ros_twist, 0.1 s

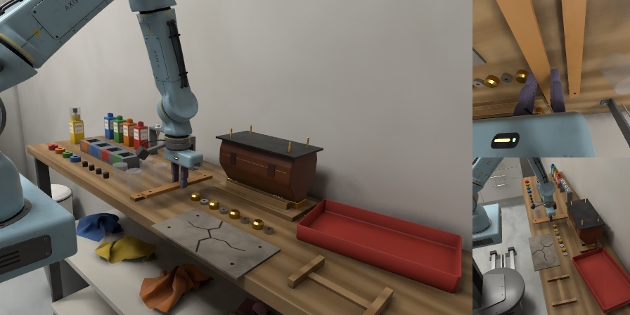R 485 -1 39, 0 0 -100, -1 100 0, 23. Base. Camera -27 -654 350, 72 63 -28, 67 -74 5

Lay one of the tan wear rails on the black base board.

twist: {linear: {x: -0.005, y: -0.002, z: 0.220}, angular: {x: 0.00, y: 0.00, z: 0.00}}
gripper: {position: 0.000}
cmd_vel: {linear: {x: 0.000, y: 0.000}, angular: {z: 0.00}}
